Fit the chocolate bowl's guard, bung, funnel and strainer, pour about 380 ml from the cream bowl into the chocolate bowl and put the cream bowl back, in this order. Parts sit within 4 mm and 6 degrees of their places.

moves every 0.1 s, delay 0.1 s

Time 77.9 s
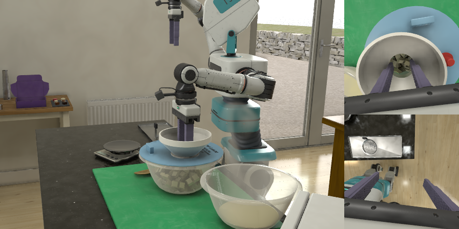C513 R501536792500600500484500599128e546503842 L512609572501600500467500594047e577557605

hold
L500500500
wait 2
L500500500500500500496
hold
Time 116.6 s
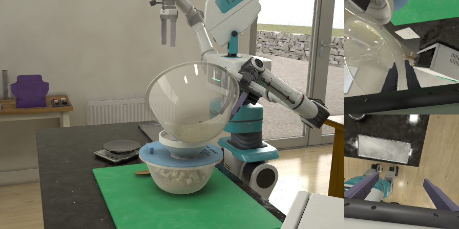C513 R494536777500600500467500594128e530503834 L541567542459544420586549483019e627581614

L502505490512500503500
L502506488512499503500
L502509485513499502500
L503511482513500503500
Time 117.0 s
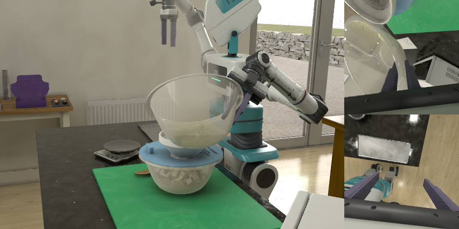C513 R494536777500600500467500594128e530503834 L542571536458559431584554494019e624576611

L503513479512500503500
L504515477512500503500
L504516478512499503500
L505518480512499503500
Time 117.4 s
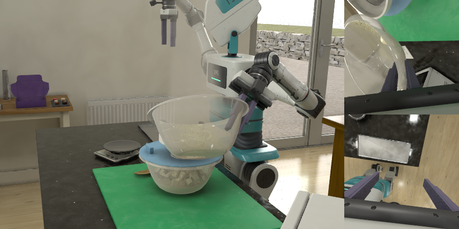C513 R494536777500600500467500594128e530503834 L543578526455570444582557506019e621571609

L507520482512500502500
L513519487511500502500
L520517493510500502500
L527516500509500501500
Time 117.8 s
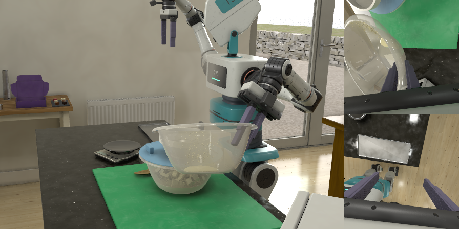C513 R494536777500600500467500594128e530503834 L549586522453576456580558514019e618567608

L532515504509500501500
L533516506509501501500
L532519508508501501500e506512501
L530522509508501500500e506515503
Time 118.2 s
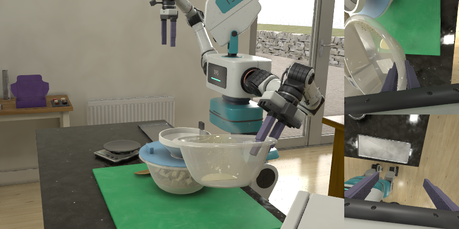C513 R494536777500600500467500594128e530503834 L565595525452582469580556522019e621571609

L529524509508501501500
L527526508507500501500
L524527508506500500500
L520528507505501500500
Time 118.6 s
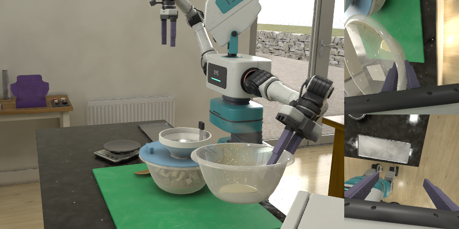C513 R494536777500600500467500594128e530503834 L576607529451585479581553527019e624577611

L515527506504501501500
L510524504503500501500e503510502
L505521502502500500500e500510502
L501517501
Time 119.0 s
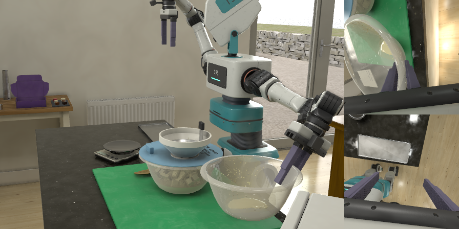C513 R495536777500600500467500594128e530503834 L580617530451585483581552528019e626581613

L501514501
L500509500
L500506500
L500503500
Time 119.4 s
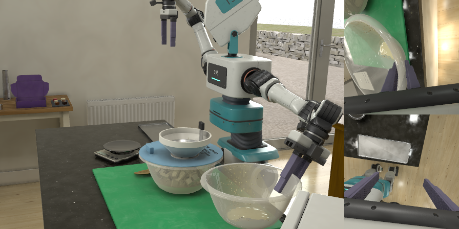C513 R494536777500600500467500594128e530503834 L580621530451585483580552528019e627583614

L500503500
hold
hold
hold
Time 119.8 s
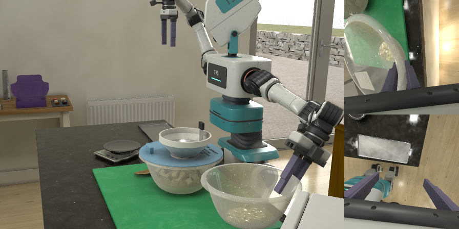C513 R494536777500600500467500594128e530503834 L580622531450585483580553528019e627583614

hold
L501502500500500498536
hold
hold
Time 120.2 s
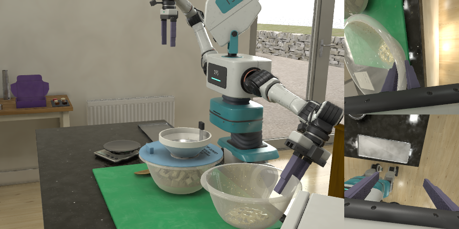C513 R494536777500600500467500594128e530503834 L580622530450585483580553529019e627583614

L500502500
hold
hold
hold
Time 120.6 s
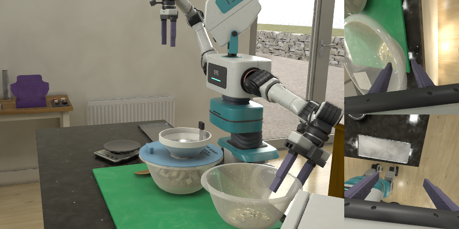C513 R494536777500600500467500594128e530503834 L580622530451585483581552528055e627583614

hold
hold
L502497501
L505492502
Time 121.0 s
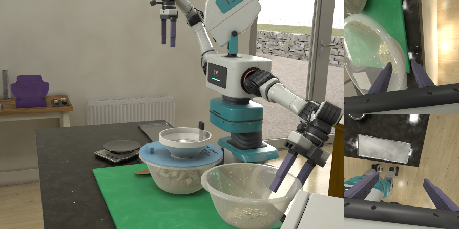C513 R494536777500600500467500594128e530503834 L580622531451586483581552528055e627583614

L508486503
L511481503
L513477504
L514475505
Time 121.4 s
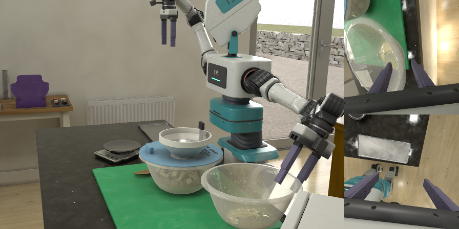C513 R494536777500600500467500594128e530503834 L585614532451585483581552528055e628582614

L514473504e497493497
L512470504e494491495
L510469503
L509471503
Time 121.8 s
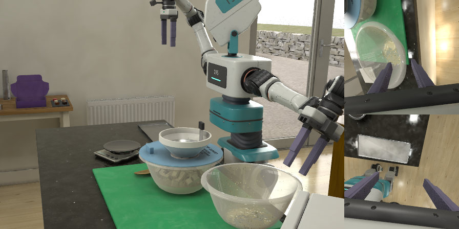C513 R494536777500600500467500594128e530503834 L591599534451585483581552528055e626578612

L506477502
L503486501
L501494500
hold
